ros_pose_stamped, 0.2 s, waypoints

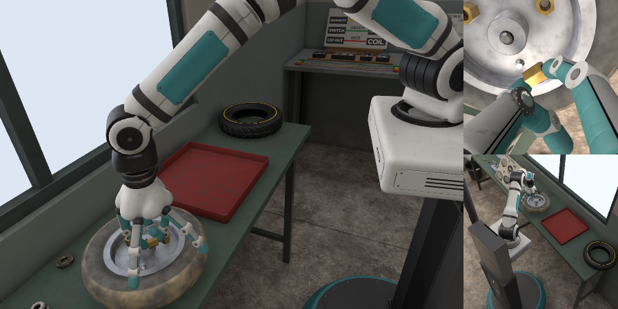R 598 346 133, 2 2 -100, -75 66 0, 157, tips 0 28 98, 16 -5 150, 69 95 130, -68 93 131, -17 -5 150. Base. Camera 289 758 611, 26 -82 -51, -96 -26 -6
pose: {position: {x: 0.5984, y: 0.3464, z: 0.1327}, orientation: {x: -0.410, y: 0.912, z: 0.003, w: 0.013}}
gripper: {position: 0.1570}
thumb: {thumb_x: 0.0000, thumb_y: 0.0276, thumb_z: 0.0976}
index: {index_x: 0.0156, index_y: -0.0053, index_z: 0.1499}
middle: {middle_x: 0.0687, middle_y: 0.0946, middle_z: 0.1296}
ring: {ring_x: -0.0676, ring_y: 0.0931, ring_z: 0.1307}
little: {little_x: -0.0166, little_y: -0.0048, little_z: 0.1503}
base: {forward: 0.0000, left: 0.0000, turn_left: 0.000}

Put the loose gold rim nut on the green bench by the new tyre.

pose: {position: {x: 0.6016, y: 0.3002, z: 0.1466}, orientation: {x: -0.300, y: 0.953, z: 0.009, w: 0.049}}
gripper: {position: 0.1571}
thumb: {thumb_x: 0.0000, thumb_y: 0.0274, thumb_z: 0.0969}
index: {index_x: 0.0090, index_y: -0.0048, index_z: 0.1472}
middle: {middle_x: 0.0682, middle_y: 0.0944, middle_z: 0.1301}
ring: {ring_x: -0.0688, ring_y: 0.0945, ring_z: 0.1295}
little: {little_x: -0.0109, little_y: -0.0041, little_z: 0.1481}
